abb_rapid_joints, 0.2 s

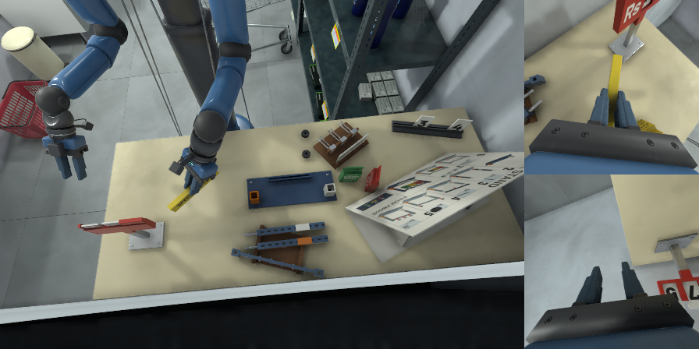R joints 8 -16 119 3 -61 -10, 482 -260 136, 67 -4 -74, -1 100 -7, 36. L joints -2 -3 112 22 -82 141, 504 120 144, 41 -38 -82, -68 -73 0, 16. Torso joints 832. Base. Camera 740 387 848, -38 -9 -92, -8 99 -6
T_ROB_R: MoveAbsJ [7.9,-15.6,118.7,3.2,-61.4,-10.4], vmax, fine, tool0;
T_ROB_R: g_MoveTo 36.4;
T_ROB_L: MoveAbsJ [-1.8,-2.8,111.5,22.0,-82.0,140.9], vmax, fine, tool0;
T_ROB_L: g_MoveTo 16.0;
Set_torso [831.6];
Set_base [0.0,0.0,0.0];

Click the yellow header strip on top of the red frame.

T_ROB_L: MoveAbsJ [-3.5,5.2,108.0,29.8,-91.7,131.0], vmax, fine, tool0;
T_ROB_L: g_MoveTo 0.0;
Set_base [0.0,-0.2,0.0];
